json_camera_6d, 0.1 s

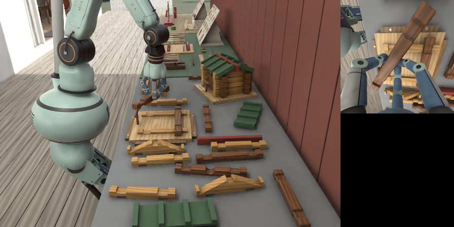R -64 -73 1281, -5 86 51, 84 31 -44, 17, tips 0 -32 147, 5 6 147, -7 5 146. Base. Camera 604, -5 -90 -43
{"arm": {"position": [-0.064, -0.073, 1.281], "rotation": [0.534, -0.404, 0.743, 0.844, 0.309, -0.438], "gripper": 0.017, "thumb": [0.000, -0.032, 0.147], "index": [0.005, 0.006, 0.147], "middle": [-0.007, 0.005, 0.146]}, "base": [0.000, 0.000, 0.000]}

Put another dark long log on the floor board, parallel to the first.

{"arm": {"position": [-0.070, -0.054, 1.254], "rotation": [0.265, -0.431, 0.862, 0.961, 0.197, -0.196], "gripper": 0.002, "thumb": [0.000, -0.021, 0.143], "index": [-0.001, -0.004, 0.142], "middle": [-0.001, -0.001, 0.142]}, "base": [0.000, 0.000, 0.000]}
